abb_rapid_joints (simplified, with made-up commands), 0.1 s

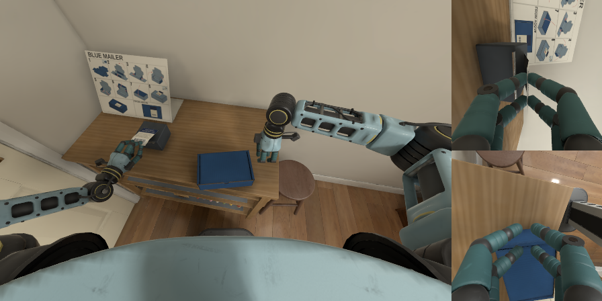R joints 74 46 -87 111 81 -88 -115, 407 -145 924, -8 0 -100, -100 -1 8, 10, tips 19 -13 131, 19 13 131, -19 13 131, -19 -13 131. L joints 52 85 -108 108 -80 -46 -24, 478 376 903, 97 -18 -19, 19 -3 98, 0, tips 19 7 131, 19 -5 131, -19 -5 131, -19 7 131. Torso joints 740. Base. Head 0 58. Camera 122 1 1426, 53 0 -85, 0 -100 0
T_ROB_R: MoveAbsJ [74.2,45.6,-87.3,111.2,81.0,-87.6,-115.3], v10, fine, tool0;
T_ROB_R: g_MoveTo 10.1;
T_ROB_R: Set_thumb [18.6,-13.3,130.9];
T_ROB_R: Set_index [18.6,12.9,131.2];
T_ROB_R: Set_middle [-18.6,13.3,131.2];
T_ROB_R: Set_ring [-18.6,-12.9,131.3];
T_ROB_L: MoveAbsJ [52.0,84.9,-108.5,108.3,-79.7,-45.8,-24.2], v10, fine, tool0;
T_ROB_L: g_MoveTo 0.0;
T_ROB_L: Set_thumb [18.5,6.8,131.0];
T_ROB_L: Set_index [18.6,-4.9,131.2];
T_ROB_L: Set_middle [-18.6,-4.7,130.9];
T_ROB_L: Set_ring [-18.6,7.2,130.7];
Set_torso [740.4];
Set_base [0.0,0.0,0.0];
Set_head [0.0,58.0];

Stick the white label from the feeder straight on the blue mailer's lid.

T_ROB_R: MoveAbsJ [74.2,45.5,-87.3,111.0,81.0,-87.6,-115.4], v10, fine, tool0;
T_ROB_R: g_MoveTo 10.0;
T_ROB_R: Set_thumb [18.6,-12.5,130.3];
T_ROB_R: Set_index [18.6,13.5,130.6];
T_ROB_R: Set_middle [-18.6,13.6,130.9];
T_ROB_R: Set_ring [-18.6,-13.0,130.9];
T_ROB_L: MoveAbsJ [53.1,90.8,-107.1,114.9,-78.3,-42.4,-27.2], v300, fine, tool0;
T_ROB_L: Set_thumb [18.5,-1.8,127.4];
T_ROB_L: Set_index [18.6,7.7,124.9];
T_ROB_L: Set_middle [-18.6,7.6,124.9];
T_ROB_L: Set_ring [-18.6,-4.4,125.2];
Set_base [0.0,-0.1,0.0];
